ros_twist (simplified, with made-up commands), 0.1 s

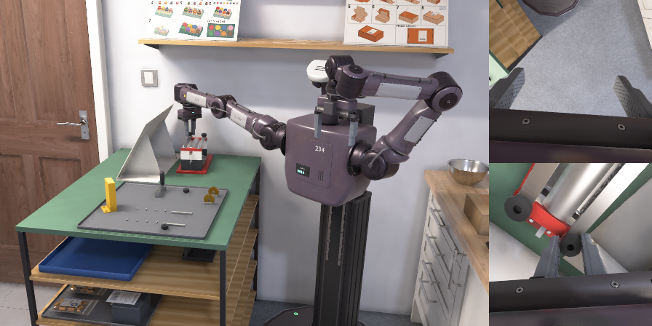R -7 -836 143, 0 0 -100, 99 -10 0, 25. L 259 164 384, 0 0 -100, 0 100 0, 110. Base. Camera 1447 941 779, -68 -66 -33, -70 72 2

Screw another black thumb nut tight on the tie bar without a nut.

right_twist: {linear: {x: 0.000, y: 0.000, z: 0.000}, angular: {x: 0.00, y: 0.00, z: -1.01}}
right_gripper: {position: 0.000}
left_twist: {linear: {x: 0.000, y: 0.000, z: 0.000}, angular: {x: 0.00, y: 0.00, z: 0.00}}
left_gripper: {position: 0.110}
cmd_vel: {linear: {x: 0.000, y: 0.000}, angular: {z: 0.00}}
